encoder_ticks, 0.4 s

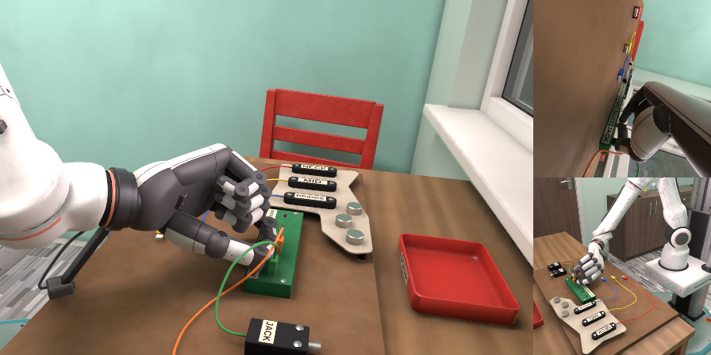R joints 29 15 130 -60 -77 -14, 632 -47 810, 92 3 -40, 0 100 8, 0, tips 20 51 155, 26 79 159, 9 64 89, -14 61 79, -31 59 72. Torso joints 317. Base. Camera 673 -515 1106, -12 91 -40, 99 15 6
2376,2214,3532,1361,1168,1890,0,20,51,155,26,79,159,9,64,89,-14,61,79,-31,59,72,317,0,0,2048

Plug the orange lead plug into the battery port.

2379,2213,3537,1361,1166,1887,0,27,71,146,31,58,146,9,64,89,-15,62,79,-30,59,72,317,0,0,2048
